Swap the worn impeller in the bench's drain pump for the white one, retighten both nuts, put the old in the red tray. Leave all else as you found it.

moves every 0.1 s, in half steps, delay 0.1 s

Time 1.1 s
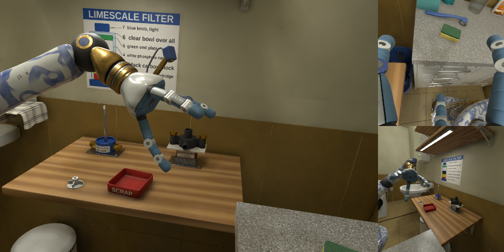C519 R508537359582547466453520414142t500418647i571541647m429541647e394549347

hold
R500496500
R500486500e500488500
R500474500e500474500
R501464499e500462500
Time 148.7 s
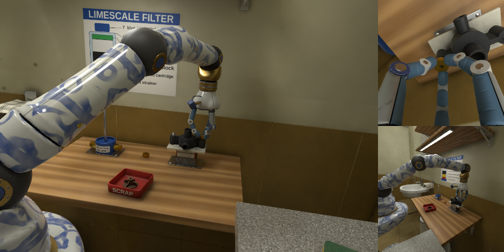C519 R523572454500600500474500597016t500485646i517501645m491512644e481506385

R497504499500464500500t500529481i461490471m526474474
R500506500t500524484i464488472m529477472
hold
hold
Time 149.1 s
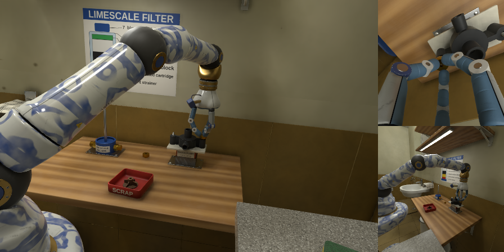C519 R522571454500600500460500591012t500489644i516500645m491512645e481506385

hold
R497508499498504501500
R496508500498508501500i464489473m528477473
R496508500500516500500
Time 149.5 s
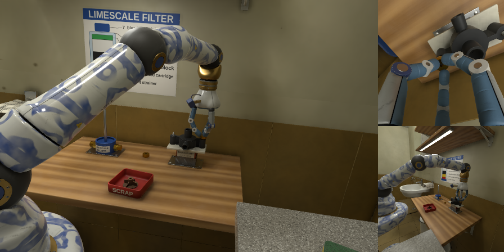C519 R523571454500600500463500593012t500489644i516500645m491512645e481506385

R496508500500530500500t500523485i465489474m528477474
R496508500499558498500
R496508500499584498500
R496508500500596500500
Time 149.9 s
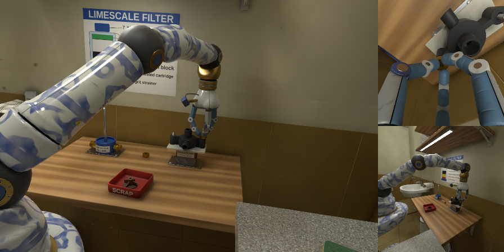C519 R522571454501600500494500600012t500489644i516500645m491512645e480505385

R496508500500600500500
R496508500500600500500
R496508500500602500500
R496508500499602498500
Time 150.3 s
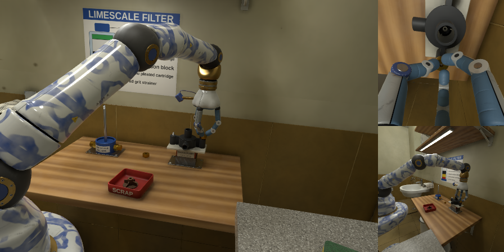C519 R522571454500600500563500578012t500489644i516500645m491512645e477504387

R497508502499600498500
R497508502499600498500e494502506
R498508501500600500500m527478475
R498508501500594500500
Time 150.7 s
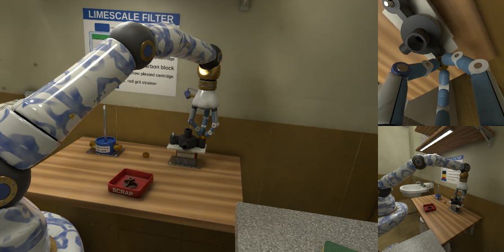C519 R522571454500600500600500505012t500489644i516500645m491512645e475504389

R498508501499588498500
R498508501497582499500
R498508501497578499500
R498508501499576498500
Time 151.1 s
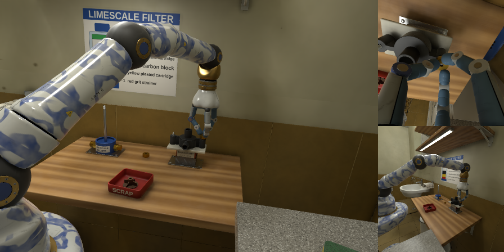C519 R522571454500600500584500446013t500489644i517500645m491512645e472504391

R498508501500574500500t500521486i465490475
R500508500500574500500
R500508500497576499500
R500508500497576499500
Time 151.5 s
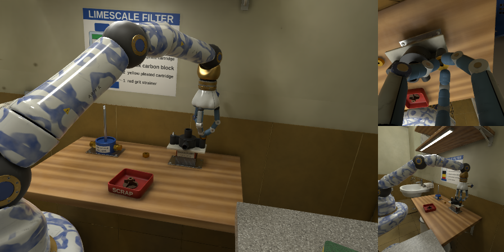C519 R522572454500600500543500410013t500489644i517499645m492513644e470504392

R500508500499576498500i465491476m525477477
R502508499499574498500
R502508499498574501500
R502508499498576501500
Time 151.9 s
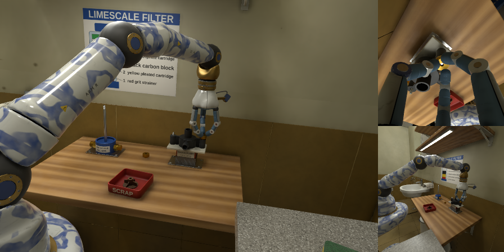C519 R522572455500600500490500401013t500489644i518499645m493513644e468504394

R502508499497572499500t500520487i466492476m523478477
R501508497497546499500i466492477m522478478
Rt500519488m521477479
R500500500500500500500i466493478
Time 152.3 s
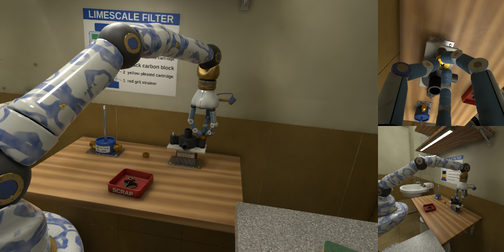C519 R522572455500600500458500409014t500489644i519497645m495514644e467504395

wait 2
R502500499
hold
Ri468490478m522481480
R503498498t500515491i471492482m519483484
R504496495498500501500t500504498i484498492m506491494
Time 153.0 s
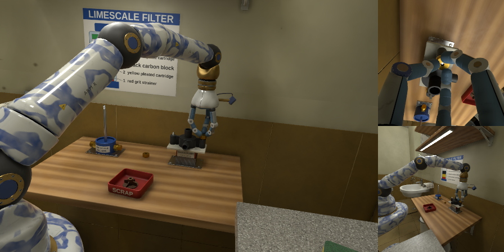C519 R522572455500600500459500409014t500489644i519498645m495514644e467504395

R504494495498486501500t500492502i498506500m493499501
R504492495500468500500t500489503i503509502m489502503
R502492499500442500500t500488503i505511502m488502502
R498496501501414502500t500494502i503511502m490498502
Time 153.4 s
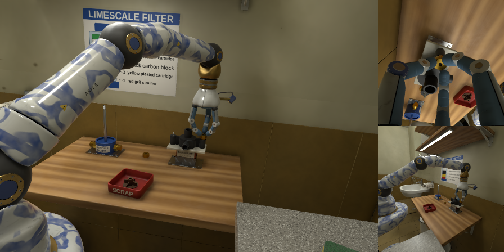C519 R522570454500600500482500402024t500479646i519505646m486514646e468504394

R500500500501396502500i500507501m495497501
R500500500501394502500i499503500
R500506500498406501500m500499500
R500514500498424501500
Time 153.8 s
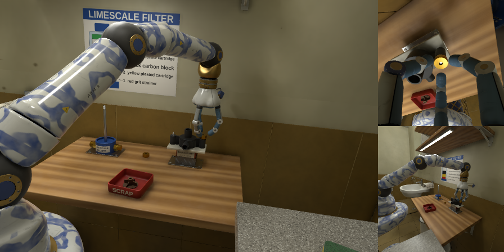C519 R522571454500600500554500416029t500477647i519511646m481511647e470504392

R500514500501452502500
R499506498501480502500
R499500498500496500500
hold
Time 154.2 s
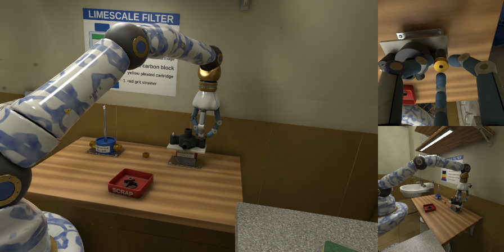C519 R522572454500600500571500430029t500477647i519511646m481511647e471504392

Rt500502500m501499500
Rt500506500i496498501m505497500
R499498503502502499500
R499498503502504499500t500506499i496498500m505497499
R498498501500504500500t500503499i497498499
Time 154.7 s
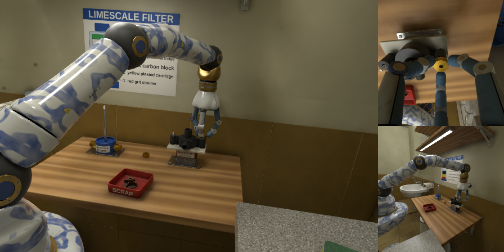C519 R522572455500600500570500429022t500482647i517510647m483509647e471504392

R500500500500504500500t500516492i481489488m519489488
R500500500500506500500t500526484i468481476m531482476
R500498500500514500500t500523487i473484481m527484481
R500498500500522500500t500520489i475485483m525485483
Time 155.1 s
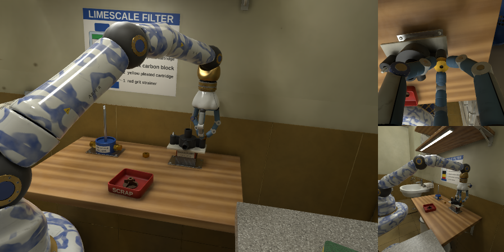C519 R522573455500600500567500426018t500484646i515509646m486509646e471504392

R500498500500534500500t500521488i473485482m525484482
R500498500499546498500t500523487i470485479m527481480
R500498500501550497500t500526484i466485475m529478476
R503498501502552499500t500529481i462485470m530475472
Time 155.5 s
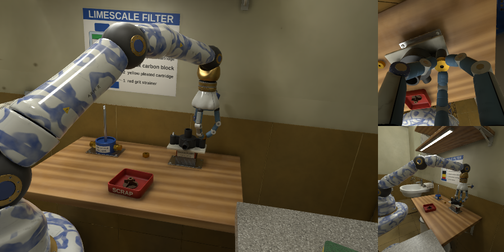C519 R522573455500600500548500412018t500484646i517506646m488511646e470504393

R503498501500542500500i460487470m528474473
R500498500500528500500t500528482i461489472m526472474
R499504498500520500500t500521486i467489476m527477475
R500504500500518500500t500522486i466489475m528476474
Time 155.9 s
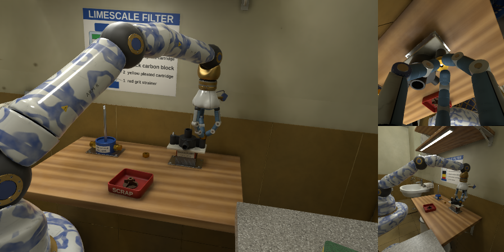C519 R522572455500600501518501402012t500489644i516501645m492513645e469504393

R500506500498518501500m527476475
R500506500498518501500m526476475
R502506499500518500500t500521486i466490476m524476476
R502506499499518498500
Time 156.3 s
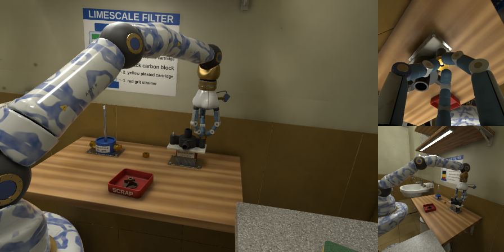C519 R522572455500600501506501400013t500489644i518499645m494514644e468504394

R502506499497518499500t500520488i466492478m522476478
R502506499498518501500
R503506498500518500500
R503506498500520500500t500519488i467493479m520477480
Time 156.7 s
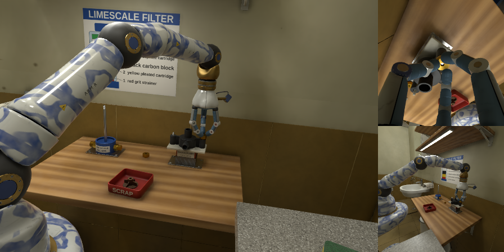C519 R522572455500600500493500400014t500489644i519498645m495515644e467504394

R503506498500528500500t500518489i467494480m519477482
R503506498500542500500i468495481m517477483
R503506498497536499500t500517490i469496481
Rt500516491i470497483m515477484
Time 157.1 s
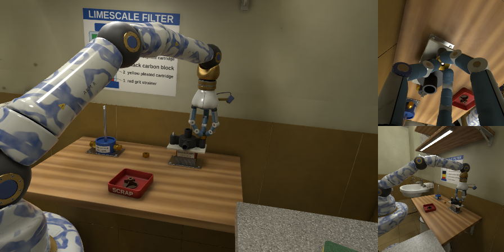C519 R522572455500600501469501405014t500490643i518495644m498517643e467504395

Rt500515492i471498484m514476485
Rt500514492m513476485
Ri474495484m515480485
Rt500510494i477496487m512482488
R504504495t500499500i488503495m501489496
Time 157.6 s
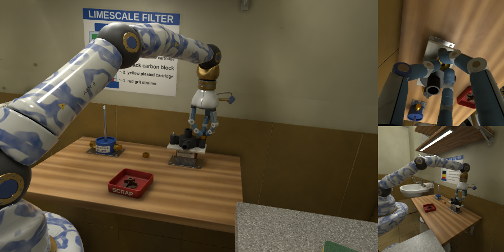C519 R522572455500600501467501406014t500491643i517494644m498517643e467504395

R504502495t500489503i502511502m489496502
R504500495t500486504i506514503m484499503
R500486496t500484504i509516504m483499503
R496466500500496500500t500489503i504513503m486501503
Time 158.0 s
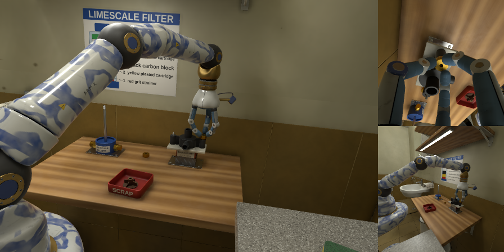C519 R522571455500600500466500406027t500478646i520506646m485515646e467504395

R480448502500474500500t500497500i500507501m493497501
R461442505498446501500t500501500i498503500m498497500
R441454510498420501500m501497500e479466480
R426474512501402502500t500502500e472460477
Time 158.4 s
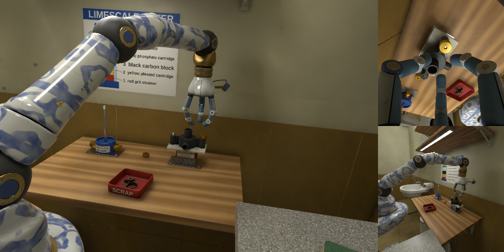C519 R514560456501600500503500400033t500475647i521512647m478513647e464499392

R418494512501392502500
R417508513498390501500
R419520514498392501500
R421530513499392503500
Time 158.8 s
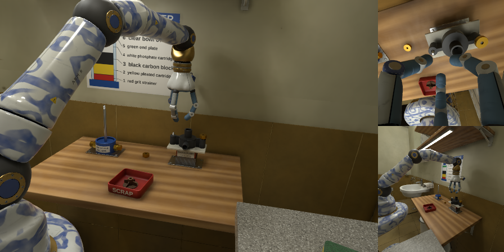C519 R497561459501600500574499433032t500477647i521512646m479512647e457492388

R426538512499392503500
R430546512499392503500
R436554511499392503500
R442562509501392502500e505502501
